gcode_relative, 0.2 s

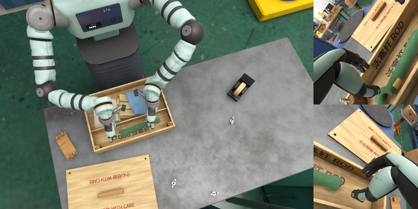R 523 -98 970, -15 8 -99, 94 -30 -16, 40, tips 13 13 105, 18 66 105, 4 66 105. L 519 85 954, 0 0 -100, -96 29 0, 42, tips 13 -12 105, 17 -67 105, 3 -67 105. Base. Camera 800 13 2091, -29 11 -95, 31 95 1

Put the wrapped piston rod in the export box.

T1 G91 G1 X0.3 Y-2.5 Z0.3 A0.5 B2.3 C-6.6 S40.5
T2 G91 G1 X-1.0 Y-8.2 Z-1.1 A0.0 B-0.1 C0.8 S42.6
